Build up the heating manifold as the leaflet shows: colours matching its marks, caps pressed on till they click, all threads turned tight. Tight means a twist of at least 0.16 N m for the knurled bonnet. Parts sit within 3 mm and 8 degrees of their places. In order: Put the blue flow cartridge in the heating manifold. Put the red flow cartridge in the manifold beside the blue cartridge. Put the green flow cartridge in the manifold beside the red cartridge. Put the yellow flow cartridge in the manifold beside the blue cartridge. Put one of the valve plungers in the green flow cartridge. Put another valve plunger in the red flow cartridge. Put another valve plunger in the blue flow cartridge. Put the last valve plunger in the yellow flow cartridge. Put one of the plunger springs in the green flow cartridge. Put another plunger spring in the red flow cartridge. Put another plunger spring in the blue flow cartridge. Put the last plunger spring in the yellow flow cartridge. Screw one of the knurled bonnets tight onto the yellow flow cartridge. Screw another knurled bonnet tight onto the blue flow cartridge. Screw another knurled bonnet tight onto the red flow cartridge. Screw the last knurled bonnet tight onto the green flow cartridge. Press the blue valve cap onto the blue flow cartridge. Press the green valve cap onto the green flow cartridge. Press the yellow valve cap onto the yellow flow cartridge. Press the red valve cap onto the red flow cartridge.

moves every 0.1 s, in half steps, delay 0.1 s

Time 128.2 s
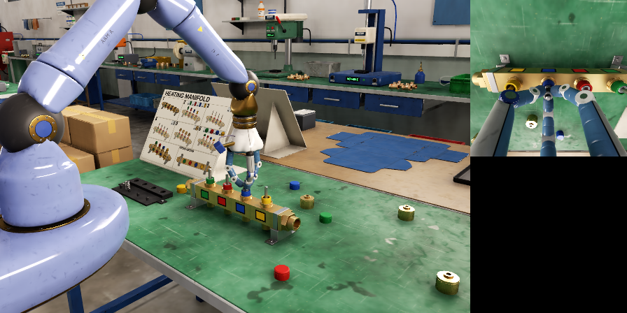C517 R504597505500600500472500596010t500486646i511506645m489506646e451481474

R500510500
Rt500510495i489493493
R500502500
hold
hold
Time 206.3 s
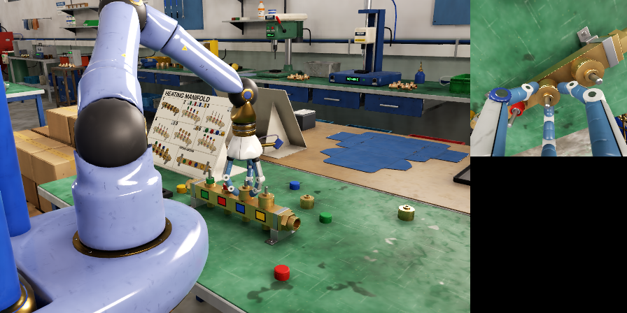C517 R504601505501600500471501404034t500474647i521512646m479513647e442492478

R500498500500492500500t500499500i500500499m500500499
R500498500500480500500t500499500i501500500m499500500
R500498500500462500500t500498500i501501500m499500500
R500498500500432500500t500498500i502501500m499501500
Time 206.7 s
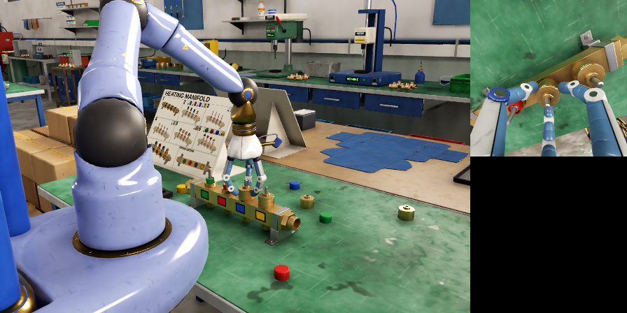C517 R504601505501600500483500402038t500472647i522513646m477514647e442492477

R501500498499406502500t500496500i503502500m497502500
R501500498499396502500t500498500e527480488
R500498500500392500500i503501500m497502500
R498498499500392500500
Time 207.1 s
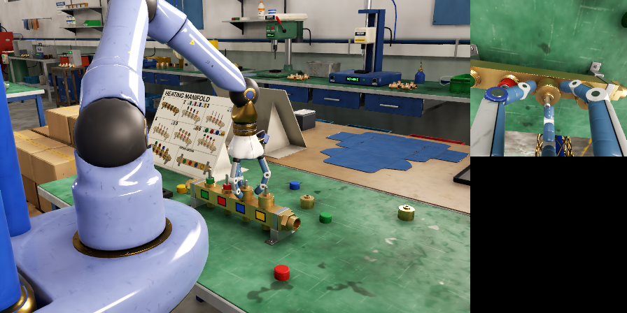C517 R504601505500600500550500413044t500469647i525515647m474515647e448488475

R500500500500392500500m499500499
R500500500500392500500
R500498500499394502500
R500498500499394502500
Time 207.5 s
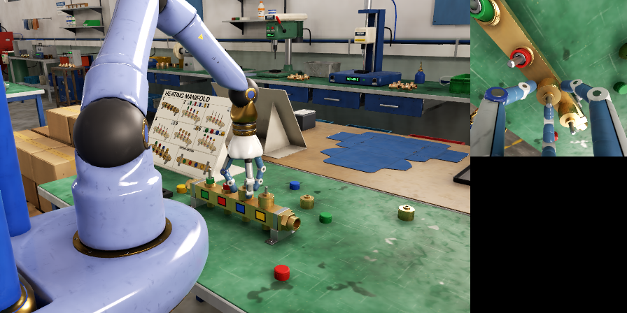C517 R504601505500600500597500477046t500469647i527515647m473516646e454483471

R500500500502394501500e528488486
R500500500502392501500
R498500499499392502500
R500500500500394500500
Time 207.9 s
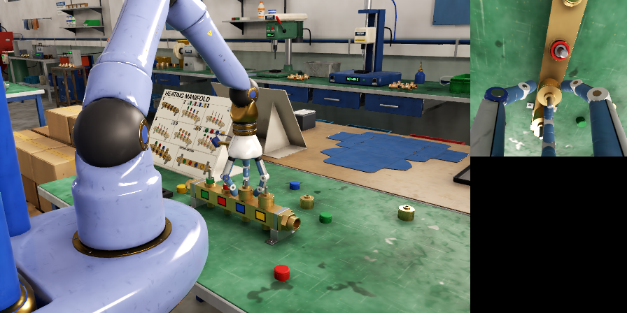C517 R504601505500600500584500555046t500469647i527515647m473516646e461480468

R500500500500394500500
R500498500499394502500
R500498500499392502500
R501500498500392500500
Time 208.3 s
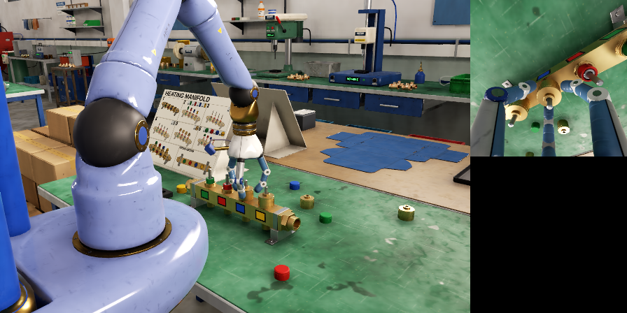C517 R504601505500600499518501598046t500469647i527515647m473516646e468478464

R498500499502394501500
R498500499501394503500e524498486
R500500500500394500500
R500500500500392500500
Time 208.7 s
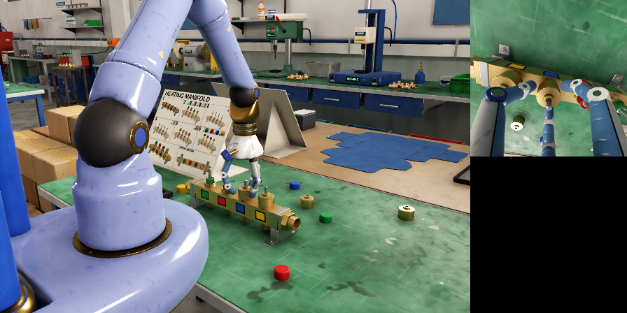C517 R504601504500600499441500581046t500469647i527515647m473516646e475477460

R500498500500394500500
R500500500502394501500
R498500499502400501500
R500500500500438500500
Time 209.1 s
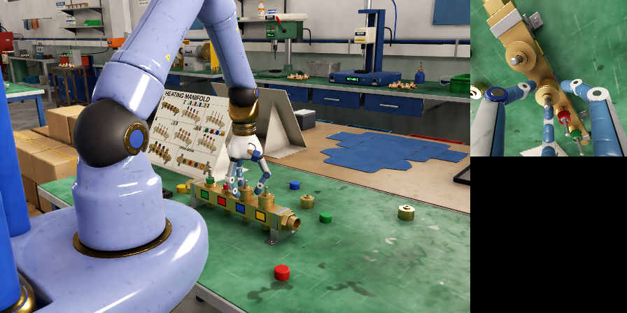C517 R504601505500600500401500514046t500469647i527515647m473516646e481477457

R500500500500478500500
hold
hold
Rt500503500i498499500m502499500
Rt500505500i496498500m504498500
